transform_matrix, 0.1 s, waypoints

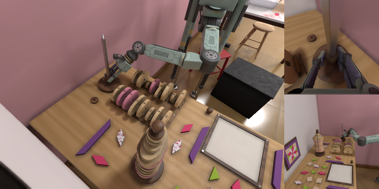R 768 -415 55, 54 -51 -67, -70 -72 -1, 35. Base. Camera 1310 16 695, -61 -24 -76, -43 90 6
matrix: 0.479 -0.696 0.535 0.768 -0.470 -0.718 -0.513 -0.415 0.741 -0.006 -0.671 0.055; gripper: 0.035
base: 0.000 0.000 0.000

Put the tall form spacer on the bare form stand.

matrix: 0.478 -0.701 0.529 0.768 -0.477 -0.713 -0.514 -0.415 0.737 -0.006 -0.675 0.046; gripper: 0.024
